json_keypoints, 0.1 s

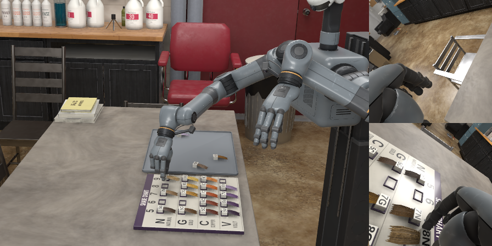R 627 -38 824, 2 3 -100, 54 84 4, 10, tips 16 27 123, 25 64 125, 6 44 64, -13 42 57. L 434 443 1152, 0 0 -100, -71 -70 0, 96, tips 17 13 122, 29 -106 123, 6 -107 125, -18 -107 121. Base. Camera 944 1599 1633, -22 -91 -34, -97 22 2
{"right": {"points": [624.7, -42.4, 944.0, 618.5, -51.0, 823.5, 634.9, -25.7, 824.7], "thumb": [16.0, 27.2, 123.3], "index": [25.0, 63.7, 124.9], "middle": [5.6, 44.0, 64.1], "ring": [-13.5, 42.1, 56.8]}, "left": {"points": [434.6, 442.4, 1272.4, 392.9, 402.0, 1152.4, 475.8, 483.1, 1152.3], "thumb": [17.0, 12.7, 122.0], "index": [29.1, -106.0, 123.5], "middle": [5.6, -106.9, 124.6], "ring": [-18.0, -107.0, 121.0]}, "base": [0.0, 0.0, 0.000]}

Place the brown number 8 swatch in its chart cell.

{"right": {"points": [620.1, -44.8, 924.9, 616.5, -49.1, 804.6, 627.8, -32.6, 805.3], "thumb": [18.4, 38.3, 121.0], "index": [24.0, 52.7, 121.6], "middle": [5.6, 44.0, 64.7], "ring": [-13.3, 41.8, 56.9]}, "left": {"points": [434.5, 442.2, 1272.4, 392.9, 401.9, 1152.4, 475.7, 483.0, 1152.4]}}
